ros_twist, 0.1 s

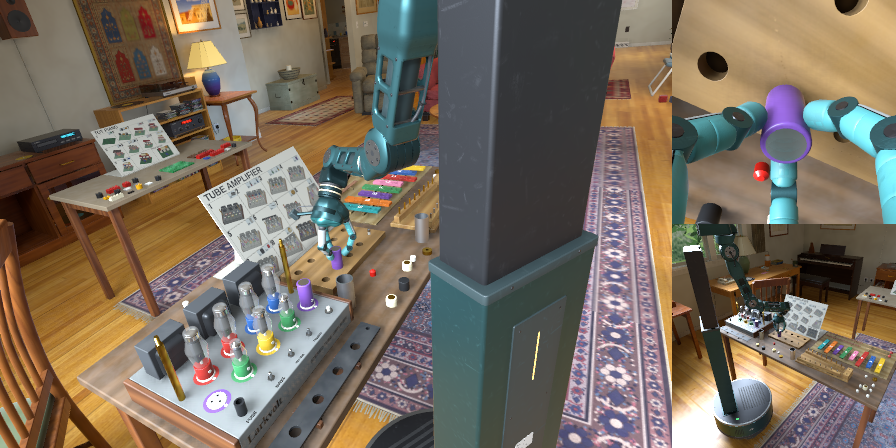R 393 49 71, 0 0 -100, 48 -88 0, 29, tips 0 -21 153, 20 12 153, -20 12 153. Base. Camera -458 447 627, 80 -39 -45, -49 -86 -12

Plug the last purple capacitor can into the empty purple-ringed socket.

twist: {linear: {x: 0.000, y: 0.000, z: 0.047}, angular: {x: 0.00, y: 0.00, z: 0.00}}
gripper: {position: 0.011}
thumb: {thumb_x: 0.000, thumb_y: 0.071, thumb_z: -0.046}
index: {index_x: -0.087, index_y: -0.046, index_z: -0.066}
middle: {middle_x: 0.087, middle_y: -0.051, middle_z: -0.066}
cmd_vel: {linear: {x: 0.000, y: 0.000}, angular: {z: 0.00}}
